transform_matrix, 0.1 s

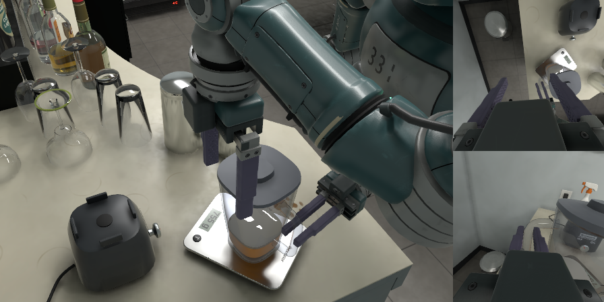R 196 -50 163, 96 25 -12, 26 -96 6, 17. L 344 -7 408, 0 0 -100, 0 -100 0, 80. Camera 495 315 797, -31 -65 -69, -91 42 0
right matrix: 0.101 0.261 0.960 0.196 0.085 -0.964 0.253 -0.050 0.991 0.055 -0.120 0.163; gripper: 0.017
left matrix: 1.000 0.000 0.000 0.344 0.000 -1.000 0.000 -0.007 0.000 0.000 -1.000 0.408; gripper: 0.080

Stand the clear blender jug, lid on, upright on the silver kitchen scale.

right matrix: 0.105 0.262 0.959 0.196 0.090 -0.963 0.253 -0.051 0.990 0.060 -0.124 0.161; gripper: 0.036
left matrix: 1.000 0.000 0.000 0.343 0.000 -1.000 0.000 -0.007 0.000 0.000 -1.000 0.408
